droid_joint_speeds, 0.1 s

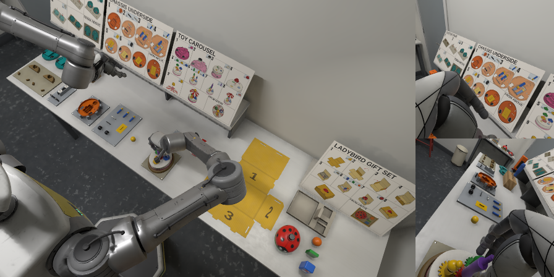R joints 81 43 -106 95 -75 19 154, 524 0 929, -1 1 -100, 19 98 0, 25, tips 15 30 134, 26 71 136, 7 71 135, -11 43 71. L joints 130 64 -116 122 -111 75 -18, 602 201 1263, 55 -27 -79, -44 -90 0, 15, tips 15 -29 134, 16 -73 135, 7 -47 80, -11 -43 71. Torso joints 823. Base. Camera 201 -449 2015, 41 24 -88, 57 -82 4

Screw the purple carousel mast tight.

[-0.48, -0.19, 0.72, -0.46, 0.56, 1.20, -1.99, 0.76, 0.000, 0.000, 0.000, 0.000, 0.000, 0.000, 0.000, 0.000, 0.000, 0.000, 0.000, 0.000, 0.00, 0.03, -0.01, 0.01, -0.01, -0.01, 0.00, 0.86, 0.000, 0.000, 0.000, 0.000, 0.000, 0.000, 0.000, 0.000, 0.000, 0.000, 0.000, 0.000, 0.001, 0.000, 0.000, 0.00]
